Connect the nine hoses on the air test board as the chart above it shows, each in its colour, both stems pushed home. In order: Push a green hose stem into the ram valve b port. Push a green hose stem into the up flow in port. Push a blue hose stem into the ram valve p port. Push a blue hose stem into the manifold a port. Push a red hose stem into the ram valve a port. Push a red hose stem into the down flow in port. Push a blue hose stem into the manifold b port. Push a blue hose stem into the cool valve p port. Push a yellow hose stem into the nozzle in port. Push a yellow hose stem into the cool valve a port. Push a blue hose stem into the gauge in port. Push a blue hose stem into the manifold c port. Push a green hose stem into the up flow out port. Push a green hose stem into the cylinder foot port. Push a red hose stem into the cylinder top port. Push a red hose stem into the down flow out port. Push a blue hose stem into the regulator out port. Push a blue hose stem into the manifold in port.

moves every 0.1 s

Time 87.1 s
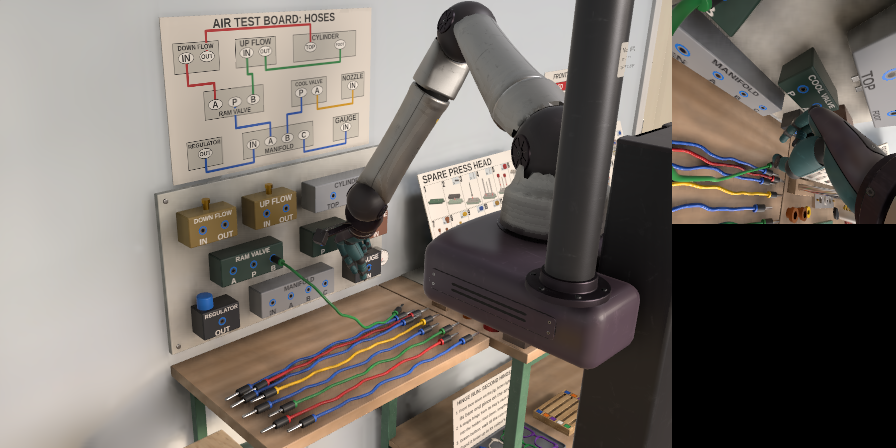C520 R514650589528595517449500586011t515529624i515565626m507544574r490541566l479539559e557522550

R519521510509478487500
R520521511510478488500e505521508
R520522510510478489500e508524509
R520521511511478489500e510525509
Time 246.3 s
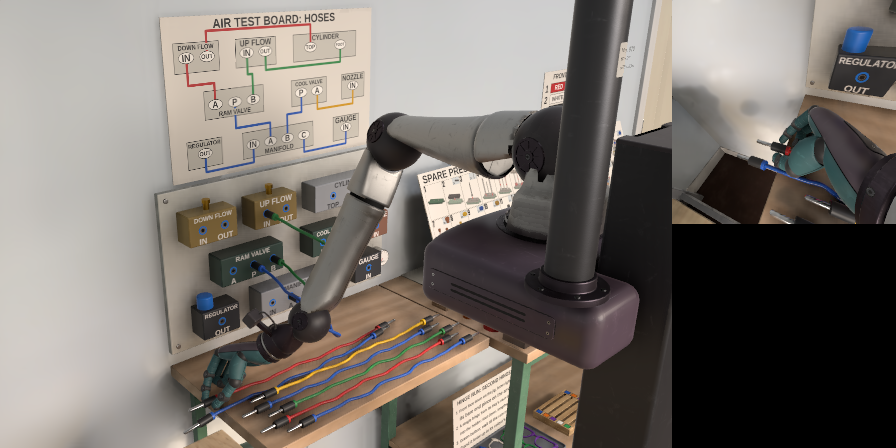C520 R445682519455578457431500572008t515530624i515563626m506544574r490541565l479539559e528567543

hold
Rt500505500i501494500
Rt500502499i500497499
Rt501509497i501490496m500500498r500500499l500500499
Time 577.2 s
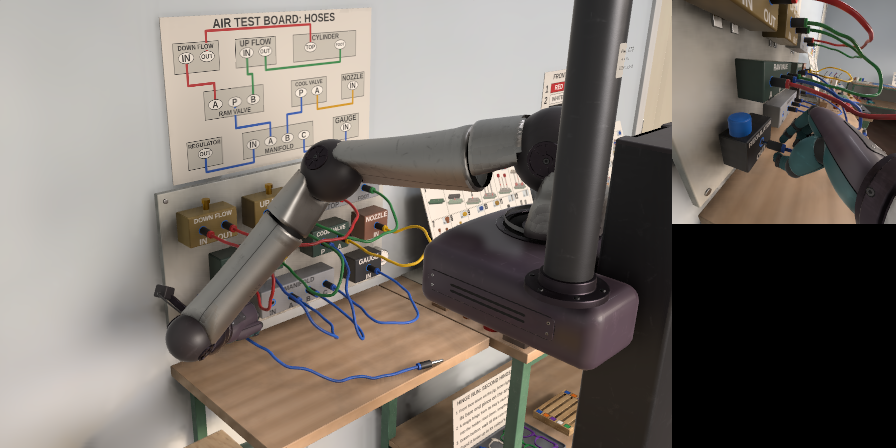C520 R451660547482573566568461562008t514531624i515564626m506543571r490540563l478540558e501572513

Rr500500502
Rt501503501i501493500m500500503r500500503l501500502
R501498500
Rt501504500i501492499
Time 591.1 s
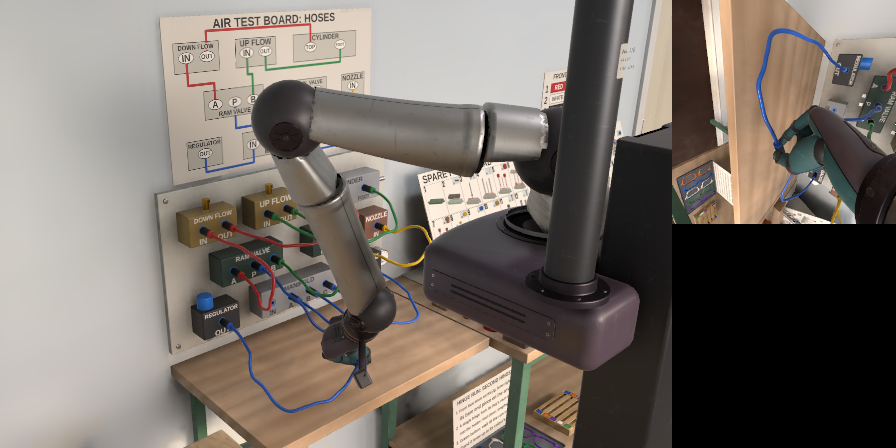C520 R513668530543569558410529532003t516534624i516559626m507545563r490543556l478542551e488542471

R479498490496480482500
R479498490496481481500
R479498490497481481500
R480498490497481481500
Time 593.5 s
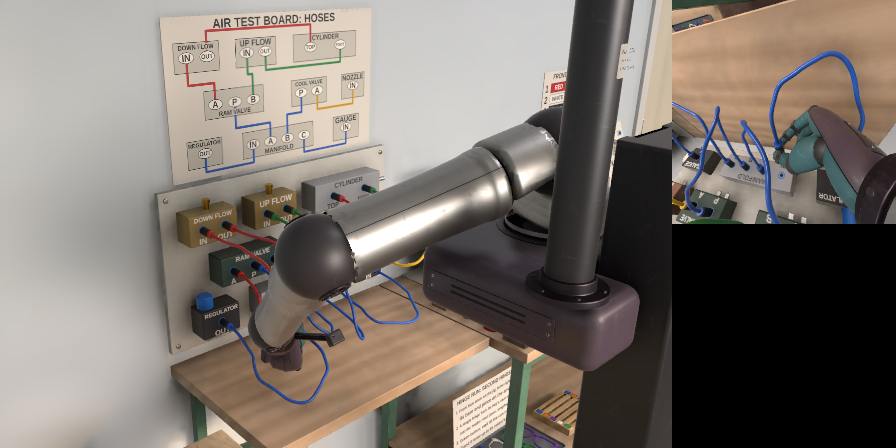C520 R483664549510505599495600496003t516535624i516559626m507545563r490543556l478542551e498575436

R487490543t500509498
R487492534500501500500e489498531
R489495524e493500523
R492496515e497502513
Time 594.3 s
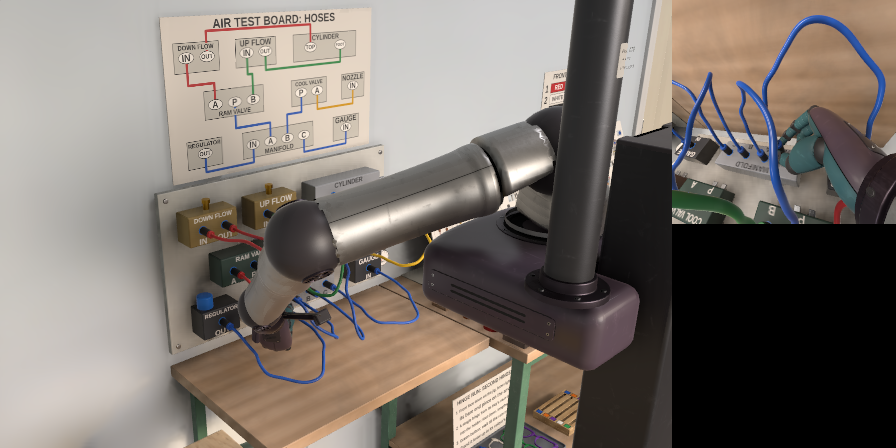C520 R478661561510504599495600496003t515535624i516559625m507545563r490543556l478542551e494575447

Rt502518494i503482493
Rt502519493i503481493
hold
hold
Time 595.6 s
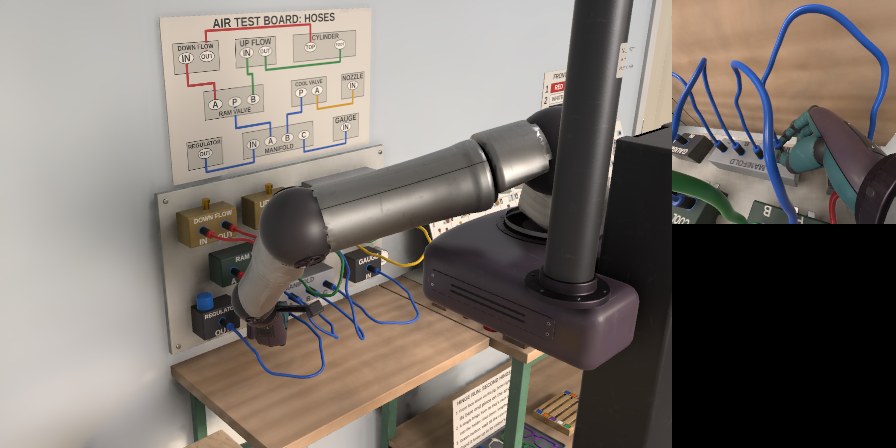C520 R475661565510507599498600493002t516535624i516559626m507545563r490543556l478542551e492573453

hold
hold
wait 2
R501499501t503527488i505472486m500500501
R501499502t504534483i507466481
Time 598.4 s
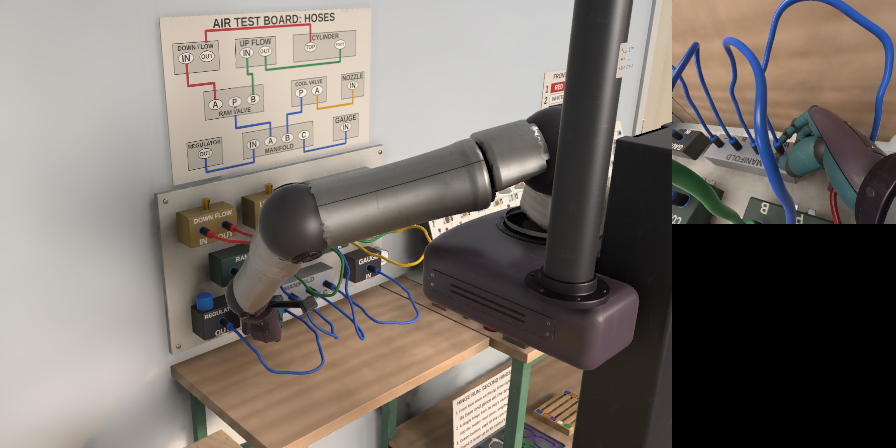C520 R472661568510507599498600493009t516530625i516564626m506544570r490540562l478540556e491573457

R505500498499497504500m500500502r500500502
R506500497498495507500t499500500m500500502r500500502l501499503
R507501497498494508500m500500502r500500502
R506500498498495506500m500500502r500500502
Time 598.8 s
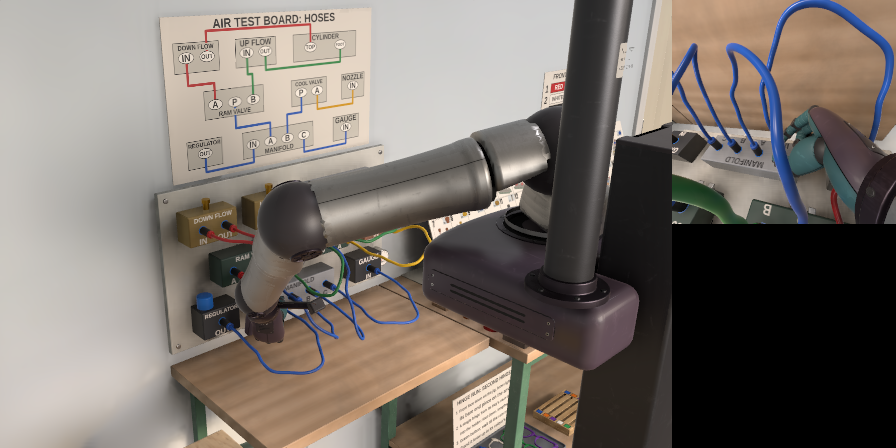C520 R473661567505509600493599492009t515530625i516564626m506544572r490540564l479539559e491571455

R504500499499496504500m500500502
Rm500500502r500500501
hold
hold
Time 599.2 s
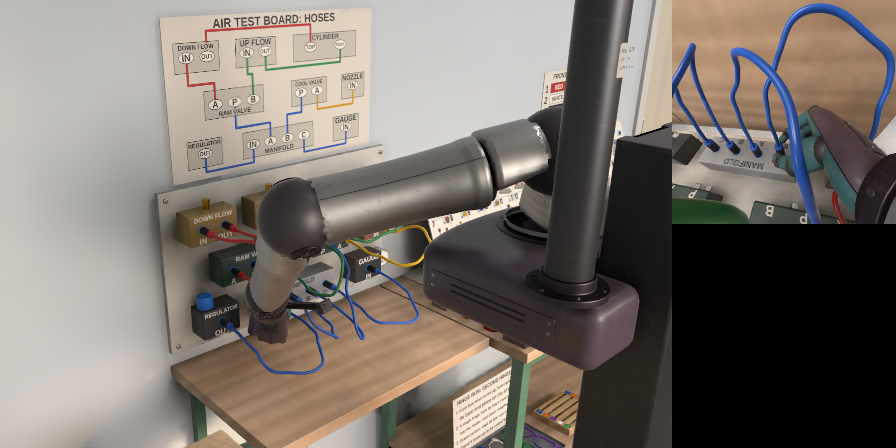C520 R474661567501509600490599491009t515530625i516564626m506544574r490540566l479538559e491570455

hold
Rt500503500i500496500
R501499500t500506500i500493500
R501498500
Rt500501500i500493500
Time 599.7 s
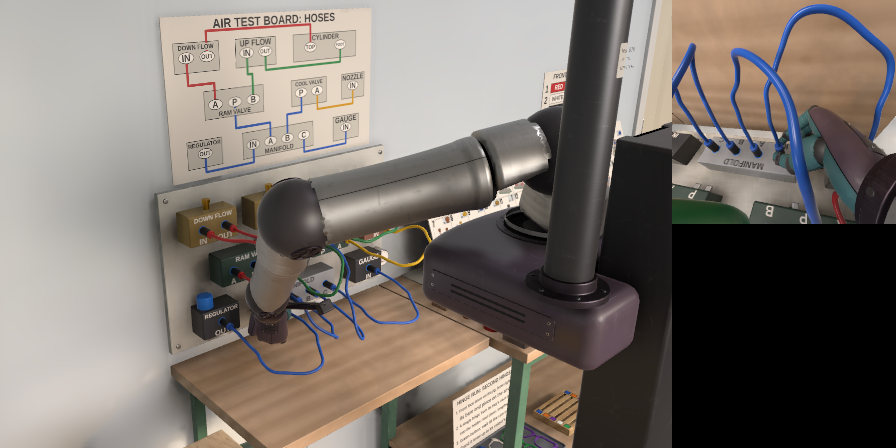C520 R474661567501509600490599491004t515533625i516560626m506544574r490540566l479539559e491570455

Rt501513496i502486495m500500499l500501500
Rt503530487i506470484m500500497r500500497l500501498
Rt506544475i510458471l501500497
Rt507545474i510458471m500500497r500500497l501500497
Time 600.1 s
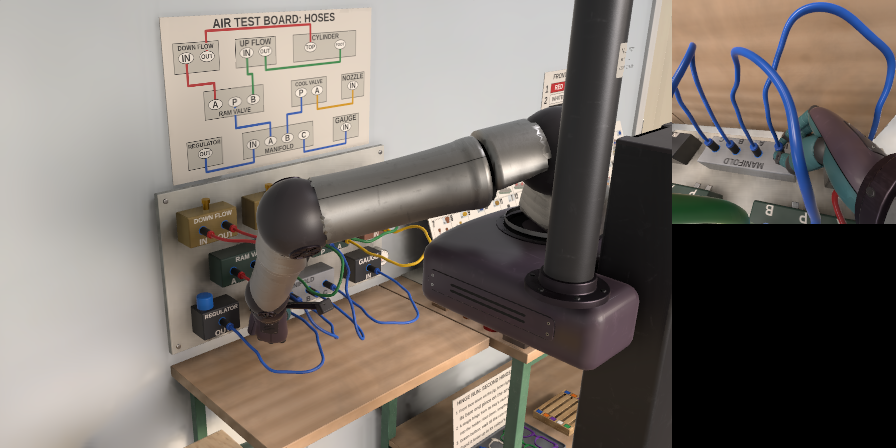C520 R474661567501509600490599491001t515534624i516557626m506544572r490540564l479539558e491570455

Ri510458471m500500497r500500497l501501498
Ri510456471m500500497l501500498
Ri510455470m500500497r500500497l500500498
R500499501t506541476m500500497l500500498
R499499502m500500497r500501497l500500498
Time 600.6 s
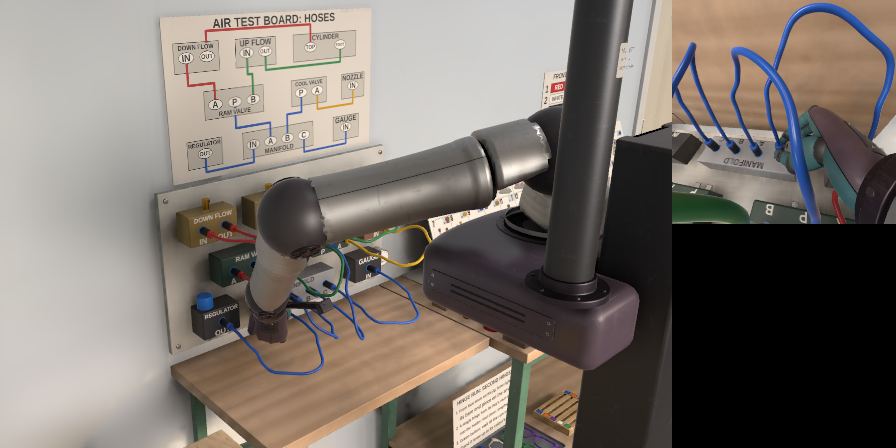C520 R474661567501509600490599491000t515537624i516559626m506544568r490540560l479539554e491570455

R497498504
R495498506m500500497r500501498l500501498
R493498509
R491498511
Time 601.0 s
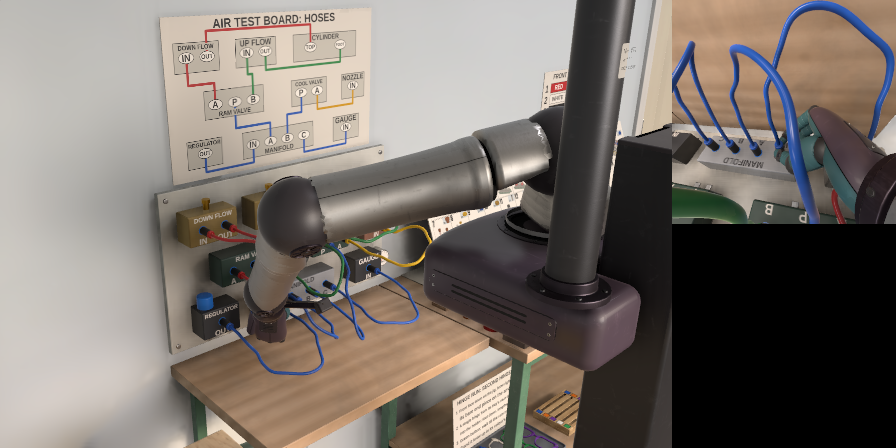C520 R473661567501509600490599491000t516537624i516559626m506544564r490541557l479540552e491570456

R490498513m500501498r500501499l500501499
R489498514t505542475
hold
R491498513t504541475r499501499
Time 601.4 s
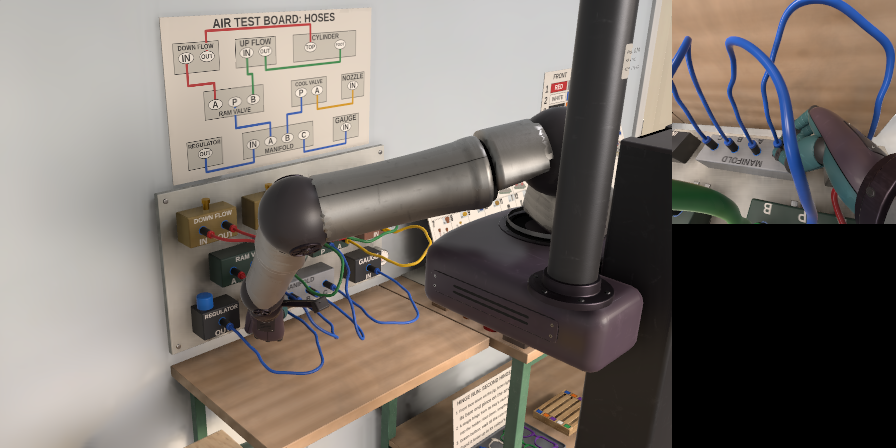C520 R472661568502510600490599491000t519537623i516559626m506545562r490542557l478541551e490570457

hold
hold
hold
R494499511
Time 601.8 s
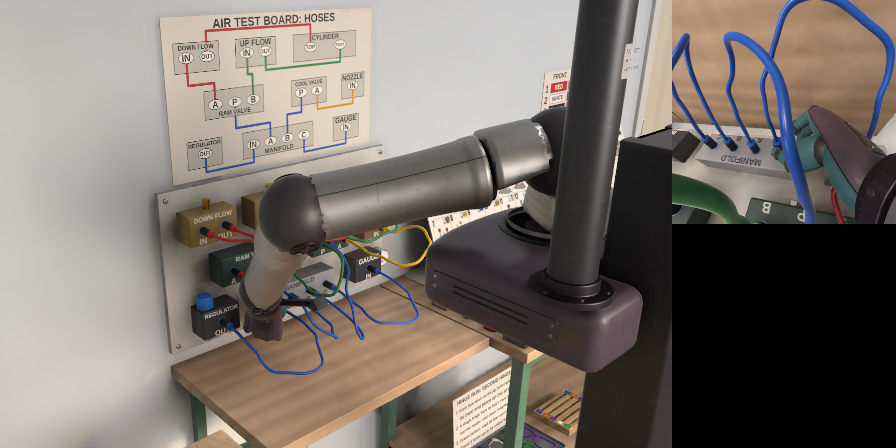C520 R471661568502510600490599491000t521538623i516560626m506545562r490542556l478541551e490570458

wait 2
R496499510
R496498510
R495498509
hold
R495498509
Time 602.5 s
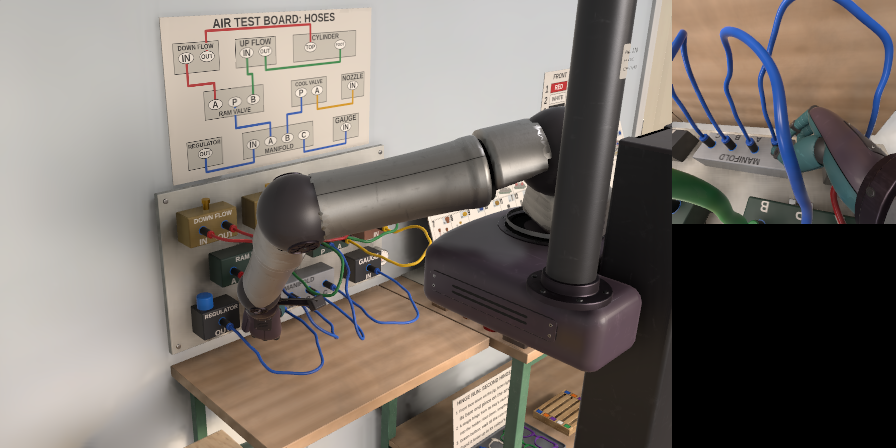C520 R471661568502510600490599490000t522538623i516559626m506545562r490542556l478541551e490569458

hold
hold
R497499511
R506502512t502529482i509463475r500501500
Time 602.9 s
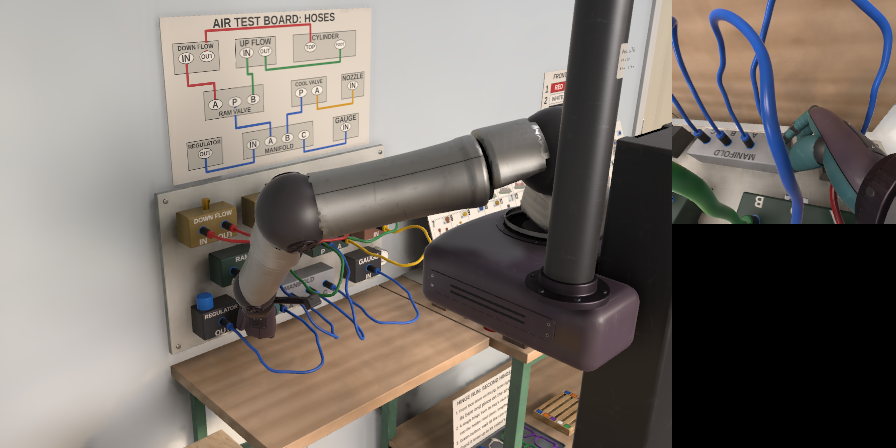C520 R468660569500509600490599491000t519547620i517553624m506545562r490542556l478541551e490569458

Rt501524486i508466479m500500501
R507504508t496489505i500500502m500498512r501498510l501498509
R506503507i500499501
R505501507i500498500r500498508
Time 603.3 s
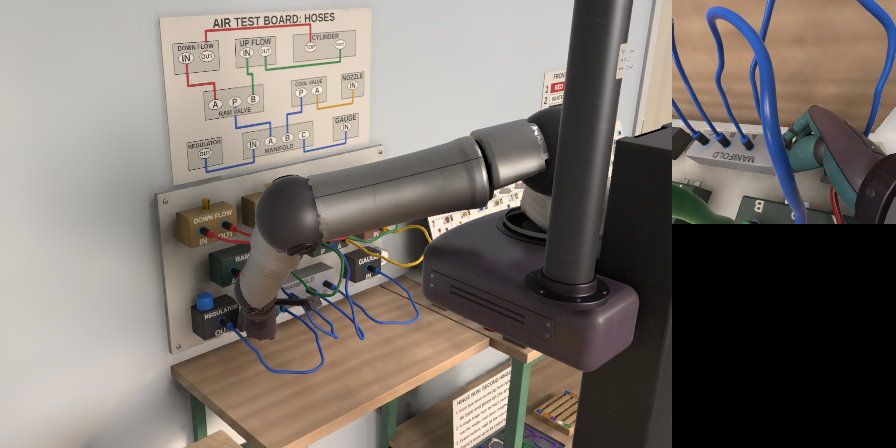C520 R468661570500509600490599491000t515538624i516554626m507543573r490540565l479539559e490570459

R505498506t500512496i502486494m500501501r500500501l500500501
R505496504t502516495i503485494m500500498r500500498l500500498
R505496505t502517494i503484493m500500497r500500497
R507496505t502515495i503484493m500500497r500500497l500500497
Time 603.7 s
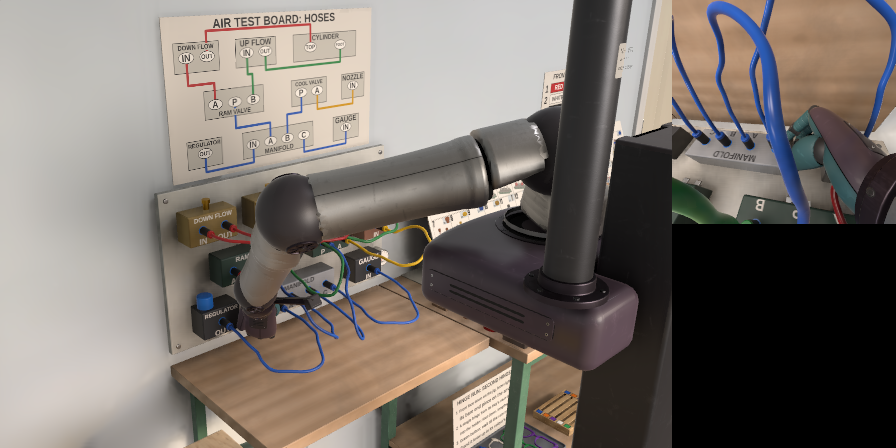C520 R468661570500509600489599491000t515542623i516553625m507543571r490540563l479539558e490570459

Rt502515494i503482492m500500497
R508499506
R508500505t502516493i503480491m500500498r500501499l500501499
R509500505t501516493i501479490
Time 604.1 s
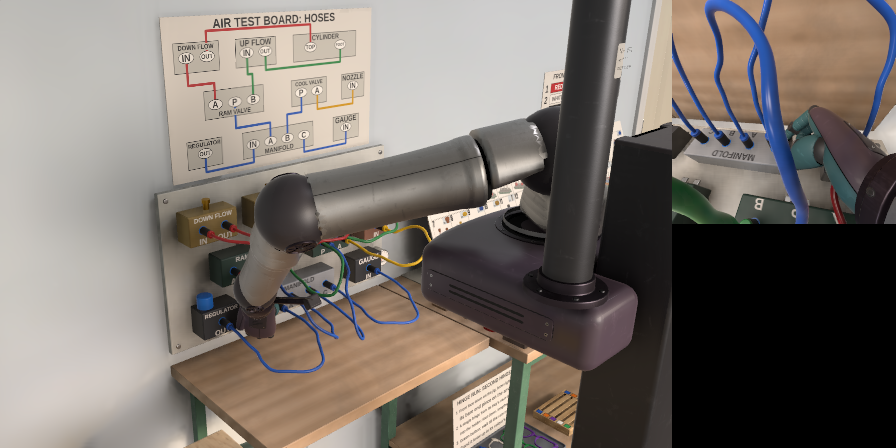C520 R468660570500509600489599491000t516544623i519553626m507544569r490541561l478540555e490570459

Rt501517492i501478489r500501499
R507500504t502518492i503477489l501500499
Rt503519491i504476488m500500499r499500499
Rt503520491
Rt503521490i505475487r500500499
Rt503522489i505474486l500500499
hold
R506499503t503514493i504482491m500500501r500500501l500500501
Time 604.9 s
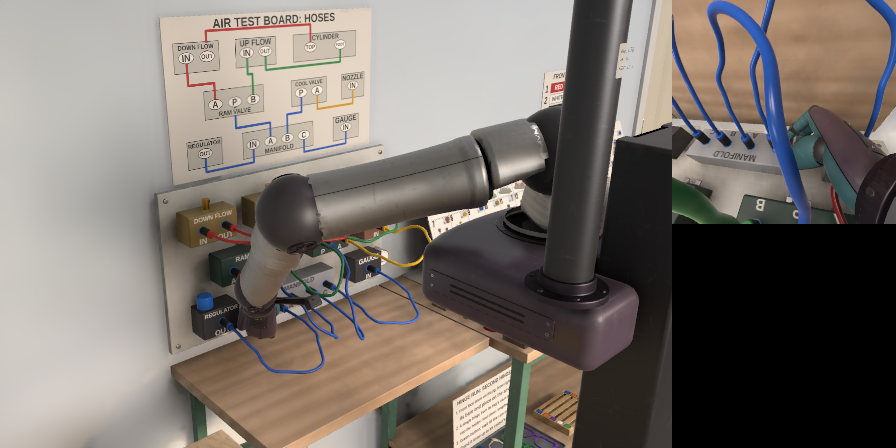C520 R468661570500509600489599491000t515544623i517553625m507544567r490541560l479540554e490570459

R506499501t501498499i500498497m500500504r500500503l501499502
R506499499t501487502i499509500m500500503r500500504l501498503
R505499497t501486503i499511501l501498503
R504499495t501488502i499510501m500500502l500500502
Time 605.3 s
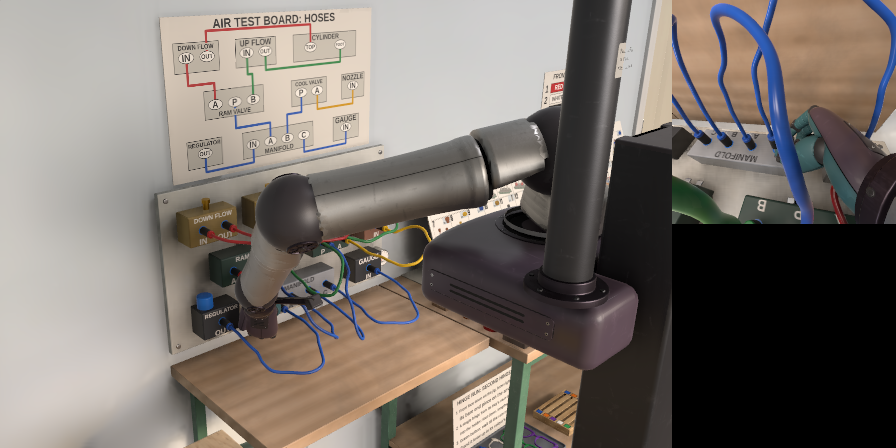C520 R469661570501509600490599491000t515538623i516557625m507544570r490541563l479539556e490570459

R501499494t500495501i499506501r500500502l500500502
R502500494i500501500m500500502
R505500494m500500502l500500501
R508501495r500499501l500501501
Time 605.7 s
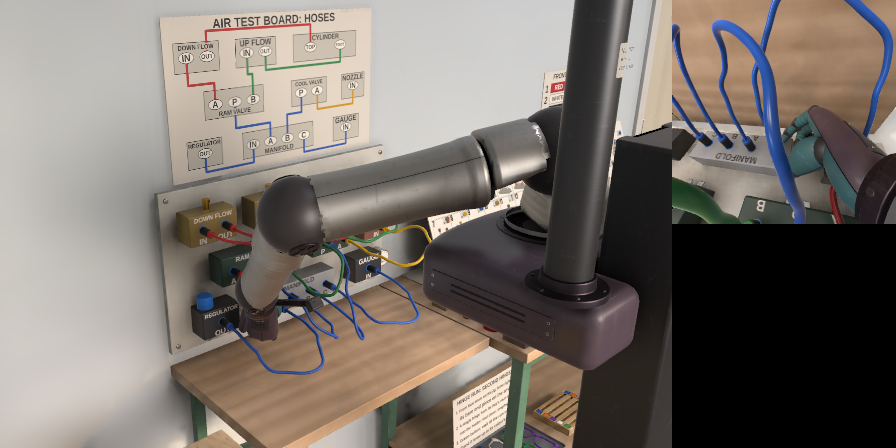C520 R469661568501509600490599491010t515529625i515564625m507544573r490541565l479538559e490570457

R510501495
R511501496
R511501497
R509500499
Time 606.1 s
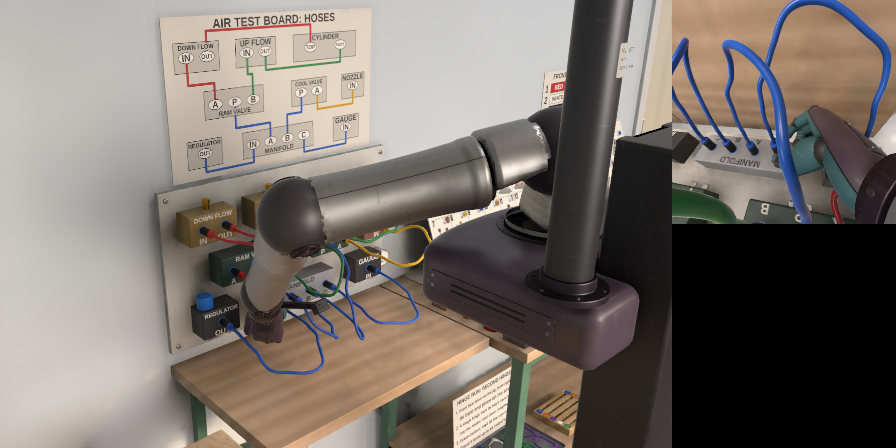C520 R472661567501509600490599491009t515529625i516564625m507543574r490540566l479539560e491570455

R507500501
R505499502
hold
hold
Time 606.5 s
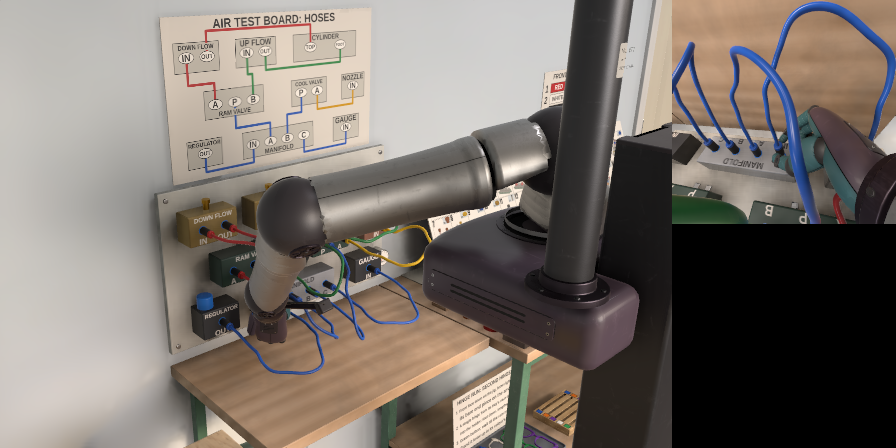C520 R473661567501509600490599491009t515529625i516564625m507543574r490540566l479539560e491570455

hold
R502499501t500506500i500495500
R503499501
Rt500506500i500495500
R503499501t500502499i500498500
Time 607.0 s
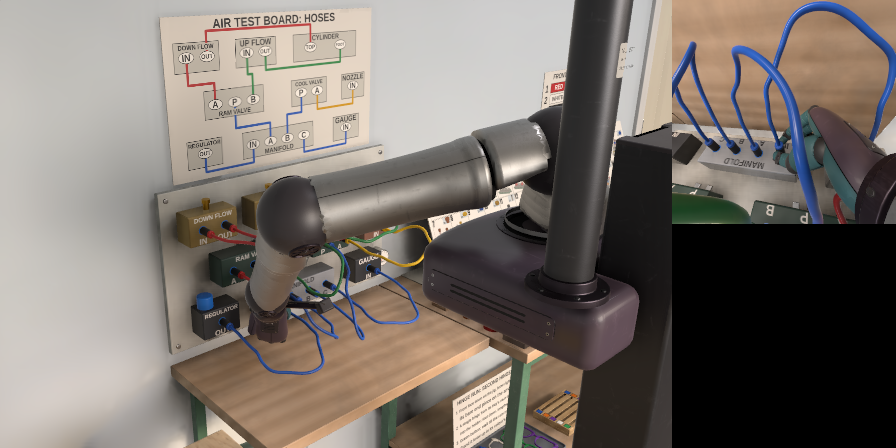C520 R474661567501509600490599491004t515533625i515561626m507544574r490540566l479539560e490570455

R502499501t502517494i503484494m500500499r500500499l500500499
Rt504533485i506469485m500500497r500500497l500500497
R500499502t507542476i509460475l501500497
R499498503m500500497r500500497
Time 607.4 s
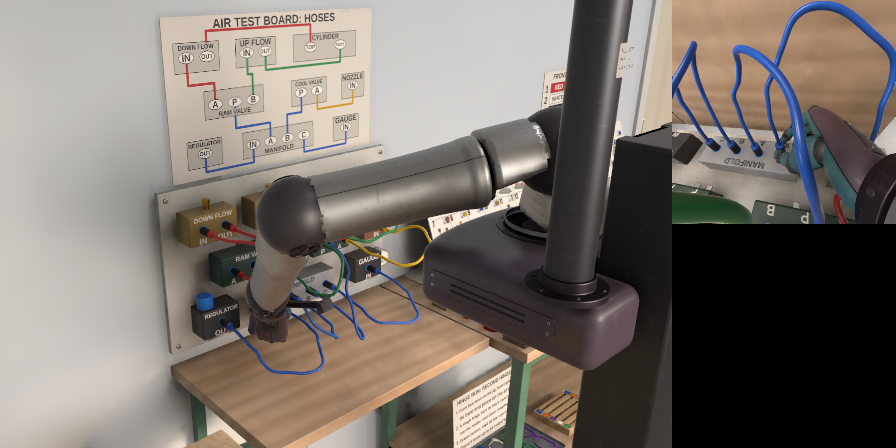C520 R474661567501509600490599491000t515536624i516559625m507544571r491540564l479539557e490570455

R497498505t507541476m500500497r500500497l501501498
R495498507t506540477i509460475m500500497l500500498
R493498509m500500497r500500497l500500498
R491498511m500500497r499500497l500500498
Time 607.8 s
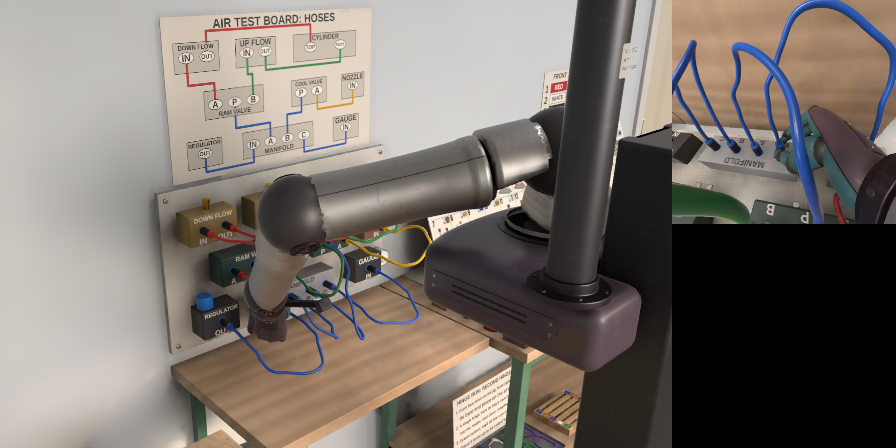C520 R473661568502510600490599491000t516537624i516559625m507544568r491540560l479540555e490570456

R490498513
R489498514m500500497r500501498l500501498
hold
hold
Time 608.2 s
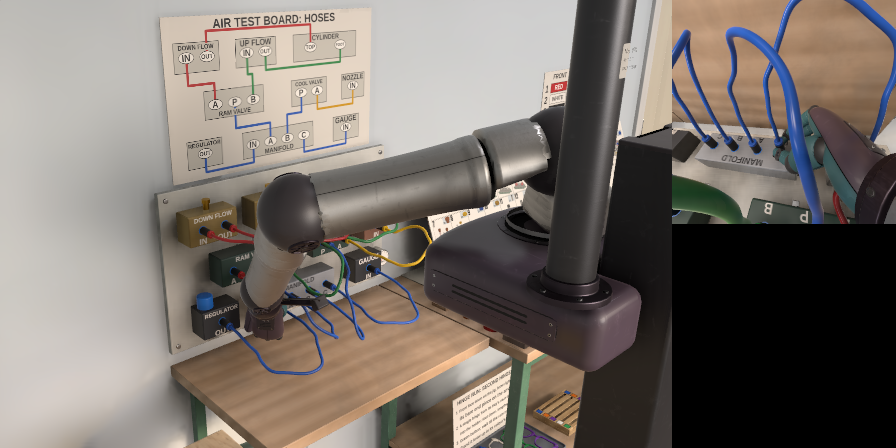C520 R472661569502510600490599491000t518537624i516560625m507544564r491541558l479541552e490570458

Rm500501498r499501498l500501499
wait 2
R495497509r500502499l500501499
R495495509
R495496510
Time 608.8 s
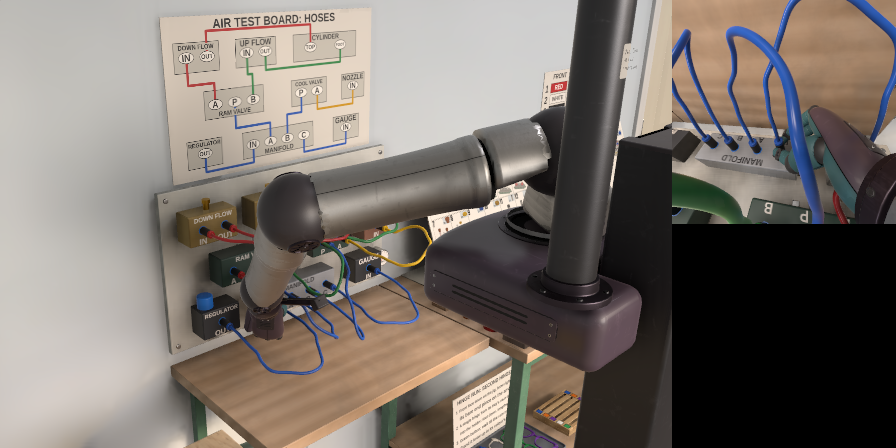C520 R472661569502510600490599491000t518538624i516560625m507545563r490543556l478542551e490569459

R496497511
R496498511
R495500511
R495500510
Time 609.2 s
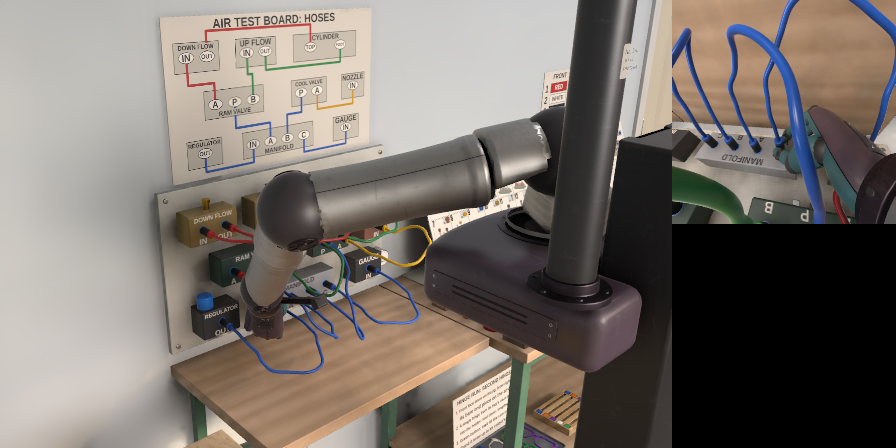C520 R472661569502510600490599490000t518538623i516560625m507545563r490543556l478542551e490569459

R494501509
R493500508
R492499508
R493498508
R493497508
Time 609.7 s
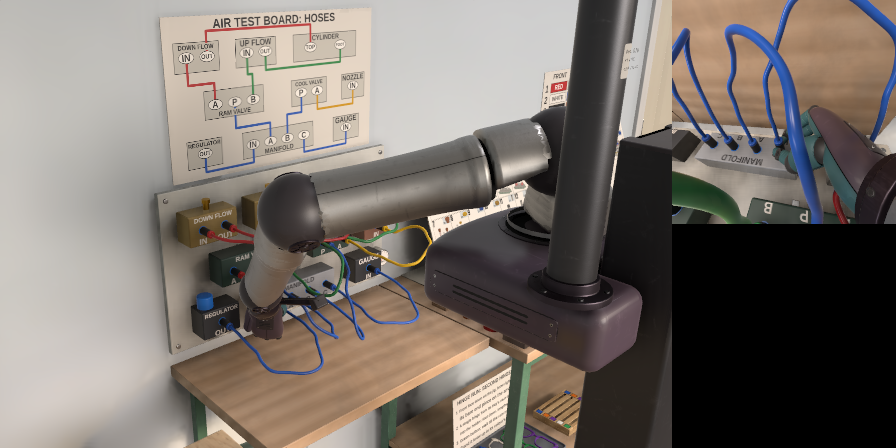C520 R472661569502510600491599491000t519538623i516560625m507545563r490543556l478542551e490570459

R494497509
R495498509
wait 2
R496498508
R497497507
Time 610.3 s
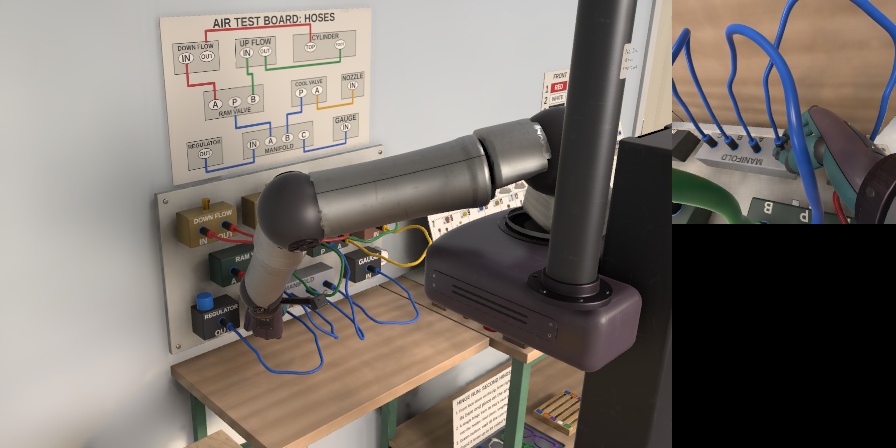C520 R472661569502510600490599491000t519538623i516560625m507545563r490543556l478542551e490569459

R498497505
R498496504
hold
R498497504
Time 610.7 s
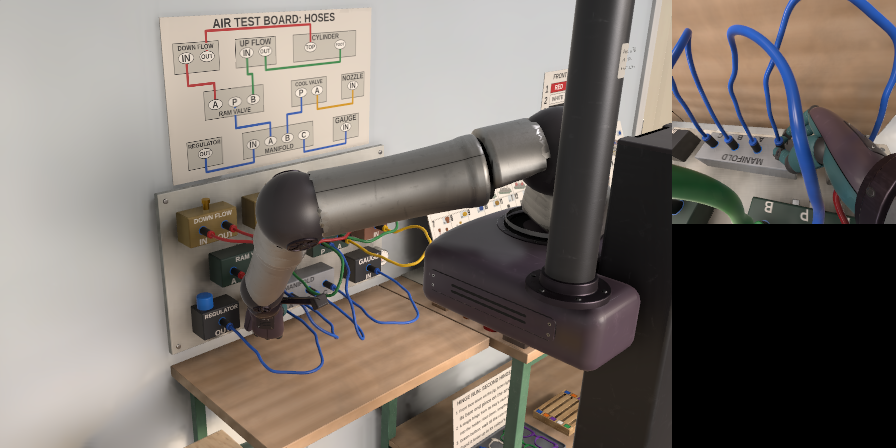C520 R472661569501510600490599490000t518538623i516561625m507545563r490543556l478542551e490569458

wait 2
R498496505
R498495505
R497494505
R496494506
hold
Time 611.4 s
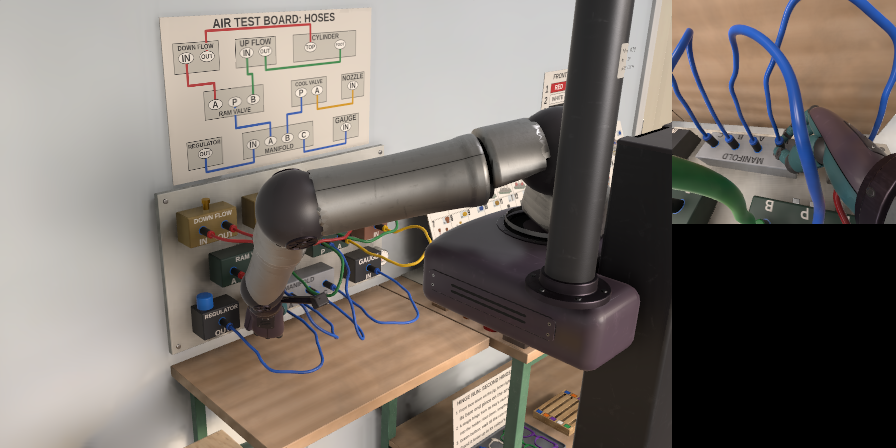C520 R472660569501510600490599490000t518540623i516562625m507545563r490543556l478542551e490568458

R495495507
hold
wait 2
R494496507t504541473i510453469
R494496506t505542472i511452468
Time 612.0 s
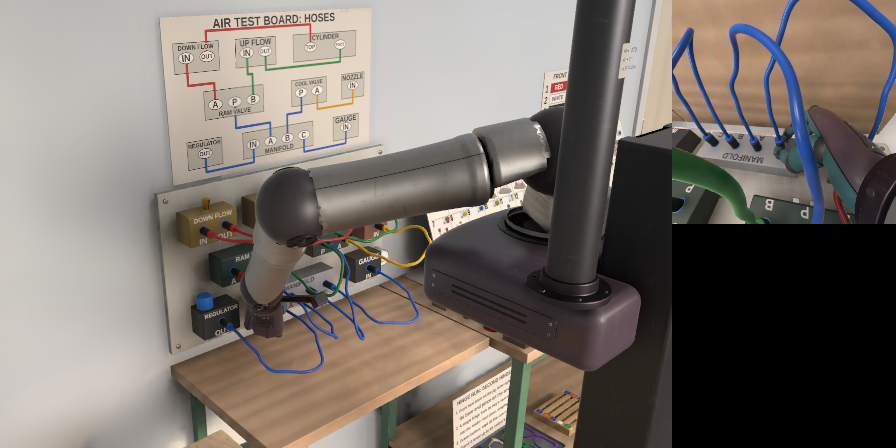C520 R472660569502510599491599490000t518540623i516563626m507545563r490543556l478542551e490568459

R493496506
R493497506
R492497506
R492497507
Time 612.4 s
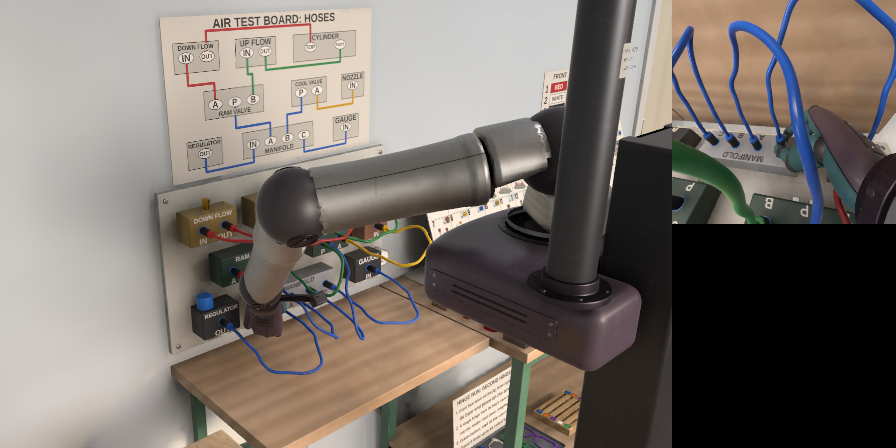C520 R471660570502510599491599490000t519543622i516565625m507545563r490543556l478542551e490568459

R492497507
hold
hold
R494498506t502531482i508458480
R495498505t500511495i502484496
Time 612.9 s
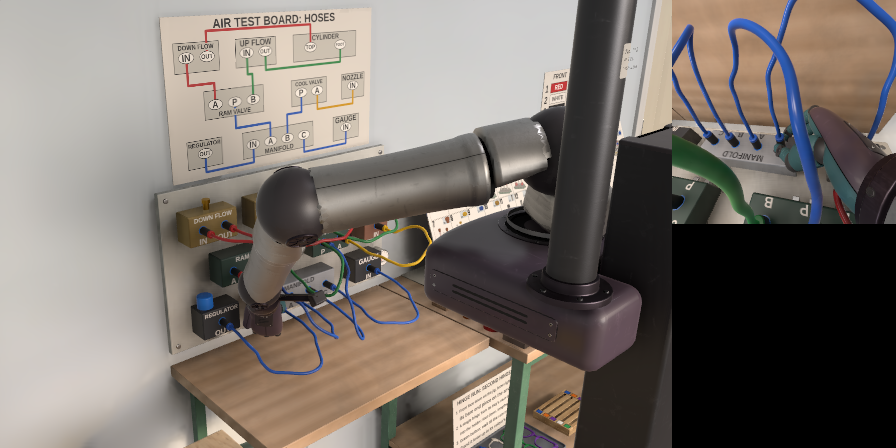C520 R471659570502510599491599490000t520543622i516566625m507545563r490543556l478542551e490568459

R496499504t500499500i500501500
R498499503t499499500i500502500
R501500501
R505501498
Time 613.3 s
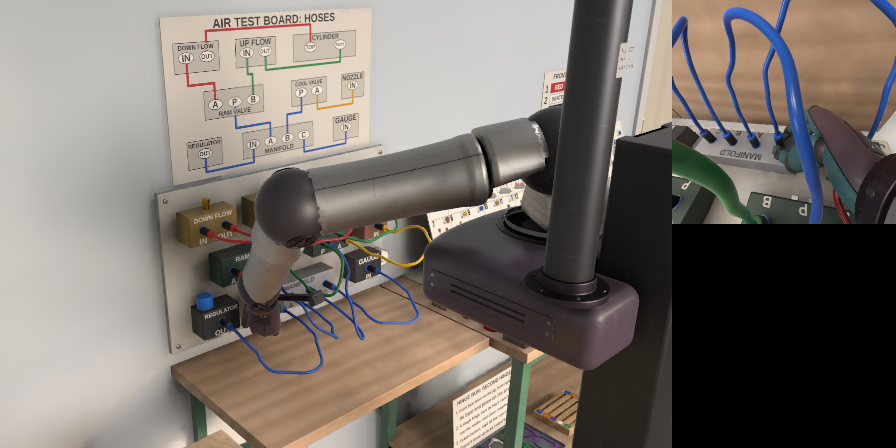C520 R470660571501509600490599491001t520540623i515568626m507545563r490543556l478542551e490568459

R507501496
R507501495t500502499
R507502495t500503499
R507503495i500497500
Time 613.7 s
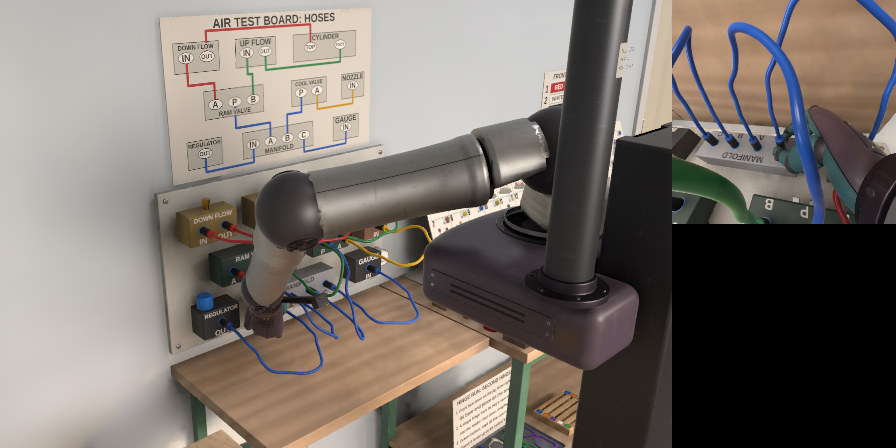C520 R472660569501509600490599491002t519539623i515568626m507545563r490543556l478542551e490569457

R507503495t501504498i500495500
R507504495t501505498
Rt502506497
R504502497t502508497
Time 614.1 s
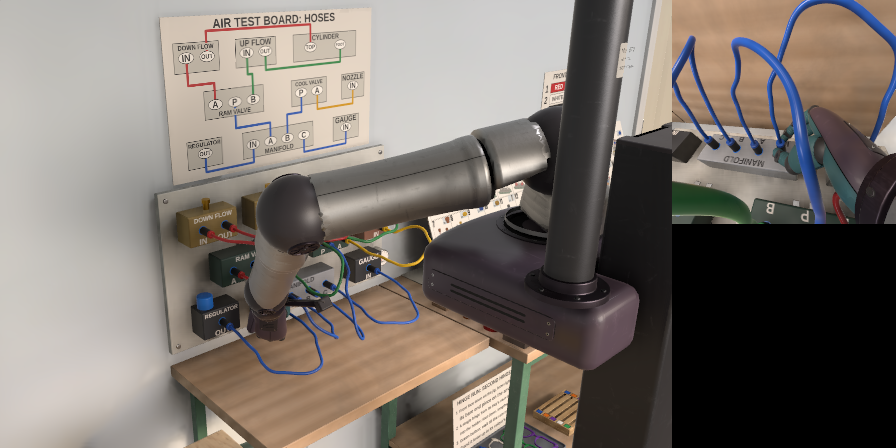C520 R473661568501509600490599491003t518537623i515564626m507545563r490543556l478542551e490569456

Rt502509496
Rt503511496
Rt503512495
Rt503514494
Rt503511495i500502500
Ri500502499
R501501498t503510495i500502499
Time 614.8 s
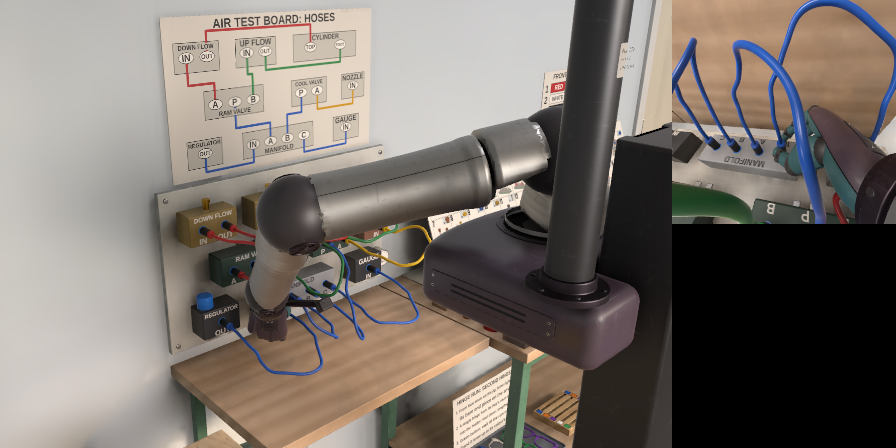C520 R473661568501509600490599491002t519538622i515565626m507545563r490543556l478542551e490569456

hold
hold
Rt503511496
hold
Rt502512495
Rt502512495
hold
Rt502513495
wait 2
Rt499503498i500502500m500499505r500499502l500500502
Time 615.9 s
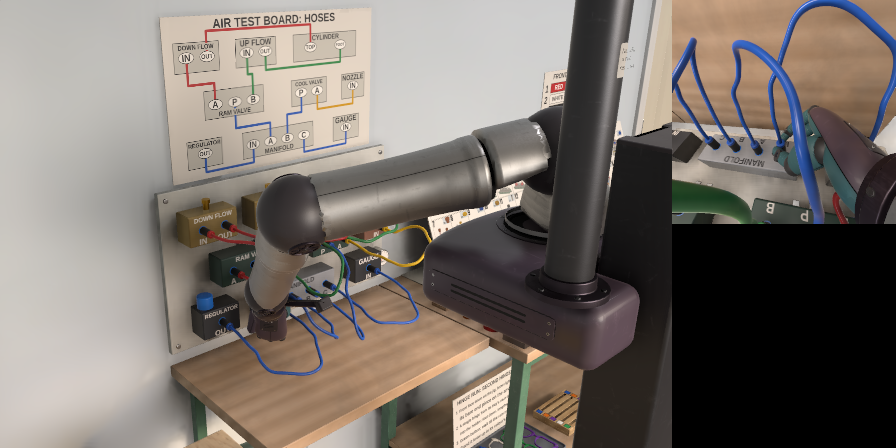C520 R473661568501509600490599491002t520538622i515566625m507545563r490543556l478542551e490569456

Rt498499500m500498507r500498506l501498505
R501501498t496496501m499499509r500498504l501497506
Rt496495501r500497504l500498503
Rt496495501r500498504l500500502
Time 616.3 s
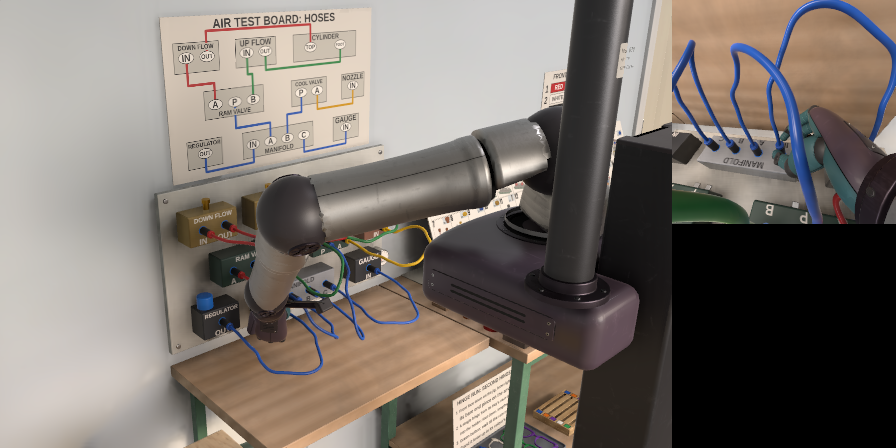C520 R473661567501509600490599491007t518534623i515568625m506543571r490541560l479540556e490569456

R501498500t496494501m500500502l500500502
Rt499494501m500500502
R502497501r500501502
Rl501500501
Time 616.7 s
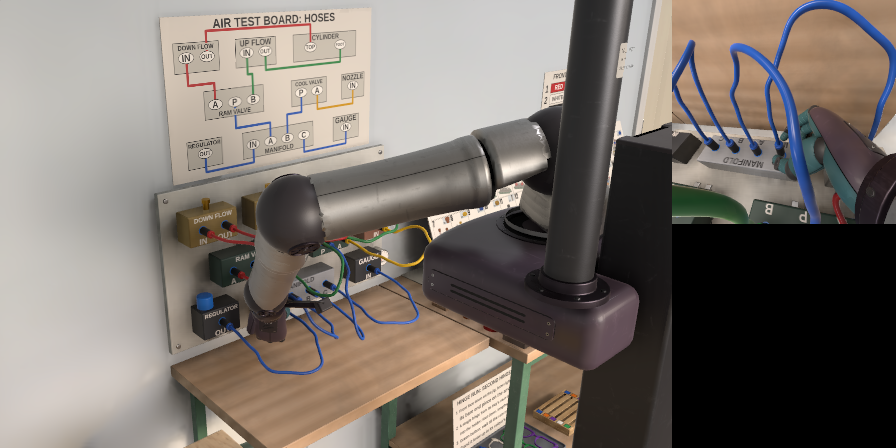C520 R473661567501509600490599491014t515527624i516568625m506543574r490539564l478540558e490569455

R501497501
hold
R501498500r500500501l500499501
hold
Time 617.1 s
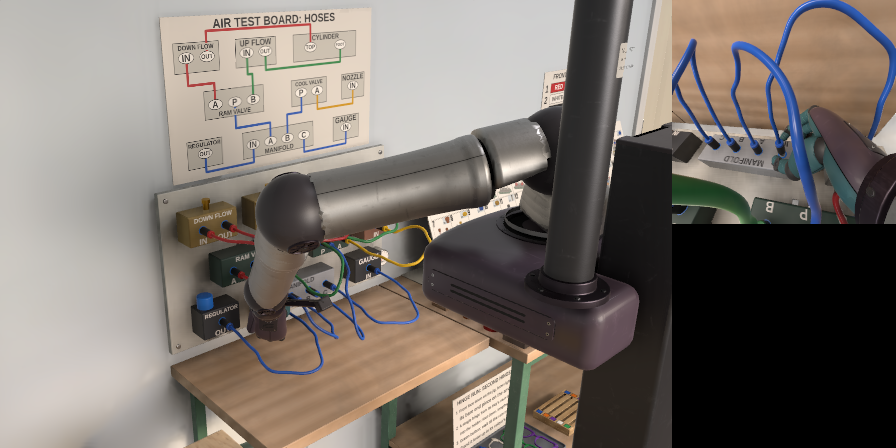C520 R473660567501509600490599491015t515526624i516568625m506543574r490540566l479539559e490569456

hold
R502500500t500504500i499497500
R502500499
hold
Rt500503500i500496500
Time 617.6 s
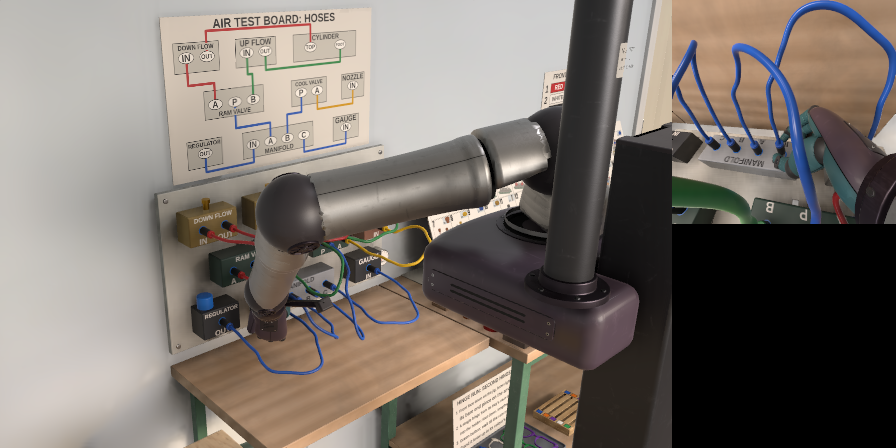C520 R473660567501509600490599491010t515530624i515566625m506543574r490540566l479539560e490569455

Rt500503500
Ri500496500
Rt500503500i500496500
Ri501496500
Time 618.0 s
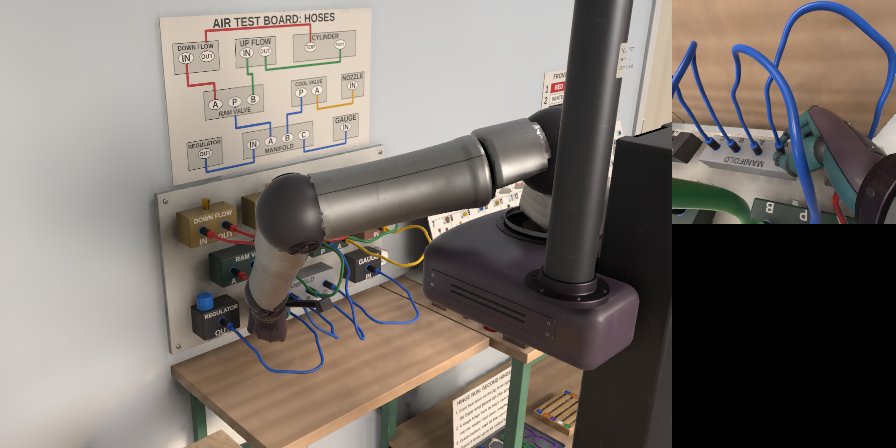C520 R473661567501509600490599491005t515533624i515562625m506543574r490540566l479539560e490569455

Rt500503500i500501500
Rt500503501
hold
Rt500504500
